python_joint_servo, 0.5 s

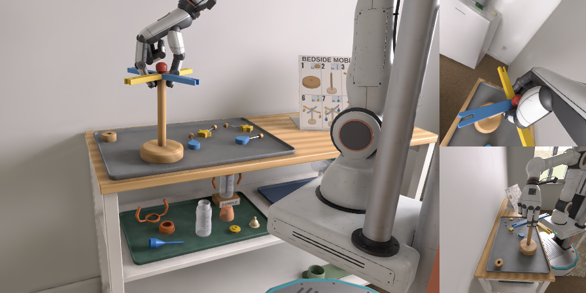R joints -11 -3 103 14 64 -75, 581 201 230, 0 1 -100, 57 82 0, 23, tips 23 40 176, 33 90 177, 8 80 178, -15 61 80, -31 59 73. Torso joints 325. Camera -208 819 431, 62 -69 -36, -73 -68 4
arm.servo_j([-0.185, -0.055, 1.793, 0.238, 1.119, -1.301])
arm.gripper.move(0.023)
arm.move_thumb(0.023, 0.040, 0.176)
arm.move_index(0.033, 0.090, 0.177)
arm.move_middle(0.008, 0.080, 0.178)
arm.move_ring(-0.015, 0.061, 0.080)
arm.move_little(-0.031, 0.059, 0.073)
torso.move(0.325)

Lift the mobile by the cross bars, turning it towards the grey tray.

arm.servo_j([-0.182, -0.054, 1.797, 0.241, 1.117, -1.304])
arm.gripper.move(0.009)
arm.move_thumb(0.024, 0.058, 0.171)
arm.move_index(0.032, 0.083, 0.175)
arm.move_middle(0.008, 0.070, 0.174)
arm.move_little(-0.030, 0.059, 0.073)
